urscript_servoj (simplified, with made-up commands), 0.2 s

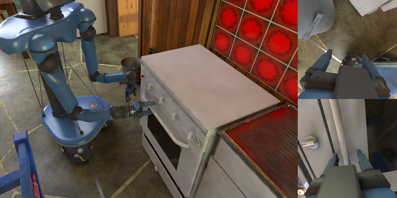R joints 2 12 105 57 -48 42, 672 -101 653, 81 59 -5, -4 -4 -100, 60. L joints 3 -5 115 0 -110 -15, 393 232 381, 0 0 -100, -21 -98 0, 94. Torso joints 233. Camera 923 -1061 1564, -21 73 -65, 95 31 4
right: servoj([0.0400, 0.2138, 1.8391, 0.9879, -0.8354, 0.7284])
right: rq_move(92)
left: servoj([0.0503, -0.0959, 2.0099, -0.0010, -1.9135, -0.2623])
left: rq_move(0)
set_torso([0.233])

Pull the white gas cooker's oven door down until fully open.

right: servoj([0.0401, 0.2405, 1.8860, 0.9365, -0.8773, 0.8068])
left: servoj([0.0503, -0.0898, 2.0331, -0.0010, -1.9426, -0.2623])
set_torso([0.208])
